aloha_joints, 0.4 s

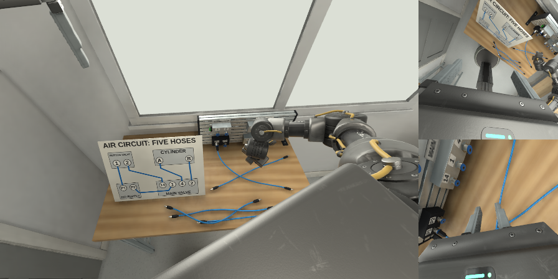R joints 42 54 -73 105 -76 -55 27, 426 -434 95, 25 -33 -91, -94 -31 -15, 30. L joints 162 1 -139 95 -34 68 -172, 451 81 677, 0 0 -100, 0 -100 0, 110. Torso joints 917. Base. Head -27 51. Camera 118 -35 807, 56 -29 -78, -46 -89 0
[2.836, 0.011, -2.429, 1.661, -0.588, 1.194, -3.009, 1.00, 0.739, 0.939, -1.272, 1.828, -1.330, -0.965, 0.478, 0.27, 0.917, 0.000, 0.000, 0.000, -0.472, 0.890]

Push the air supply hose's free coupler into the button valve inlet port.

[2.836, 0.011, -2.429, 1.661, -0.589, 1.194, -3.009, 1.00, 0.786, 1.023, -1.408, 1.850, -1.315, -0.835, 0.790, 0.27, 0.917, 0.000, 0.000, 0.000, -0.471, 0.888]
